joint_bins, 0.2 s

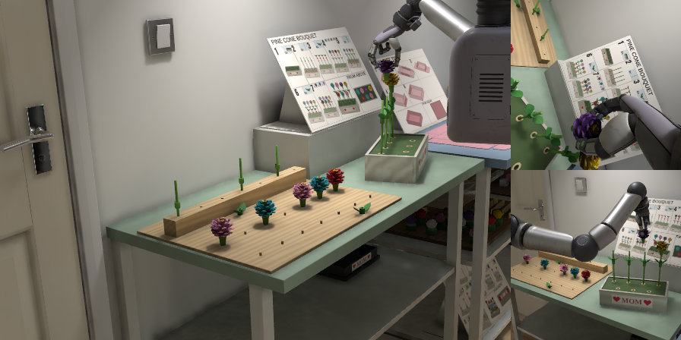R joints 148 104 68 83 -100 -87 -29, 366 -578 1068, -2 -16 -99, 100 6 -3, 42, tips 12 11 104, 20 65 105, 4 66 105, -8 36 47. Torso joints 768. Base. Camera -15 1337 1311, 37 -89 -27, -93 -38 -5

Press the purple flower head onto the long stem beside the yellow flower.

125 132 125 129 128 134 126 85 128 128 128 128 128 128 128 128 128 128 128 128 128 128 128 128
